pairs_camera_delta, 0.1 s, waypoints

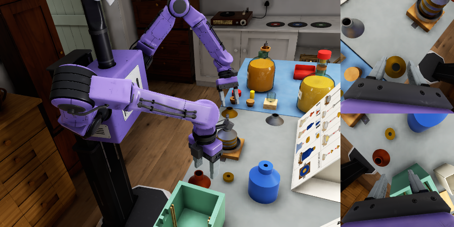R 114 173 839, 11 82 56, 65 36 -67, 57. L 290 -51 1286, 17 99 1, -98 17 -6, 57. Base. Camera 768, -11 -83 -55

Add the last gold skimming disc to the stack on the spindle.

R: position x=+0 y=+0 z=+0 | L: position x=+1 y=+18 z=+13 | base forward=+0 left=+0 turn_left=+0.0
